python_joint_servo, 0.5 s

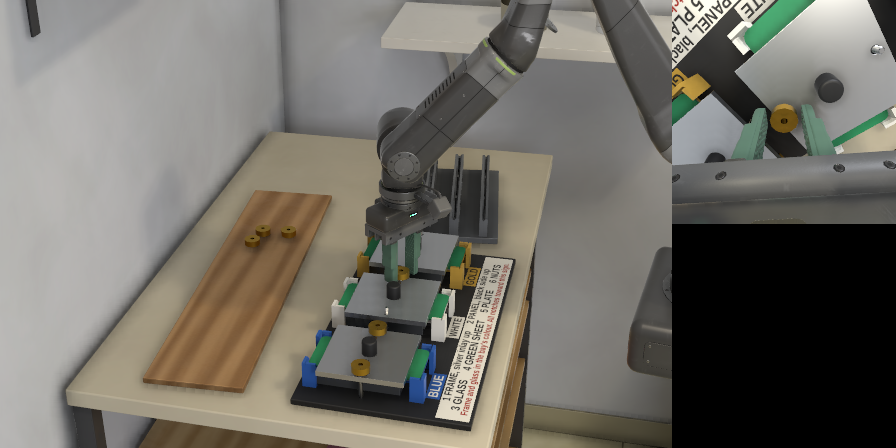R joints -21 44 93 0 42 47, 525 106 69, 0 0 -100, 43 90 0, 34. Torso joints 469. Base. Camera 17 1526 948, 35 -81 -47, -92 -39 -2
arm.servo_j([-0.362, 0.771, 1.628, -0.004, 0.738, 0.812])
arm.gripper.move(0.034)
torso.move(0.469)
base.move(0.000, 0.000, 0.000)

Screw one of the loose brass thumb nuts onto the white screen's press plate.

arm.servo_j([-0.360, 0.773, 1.624, 0.002, 0.741, -0.298])
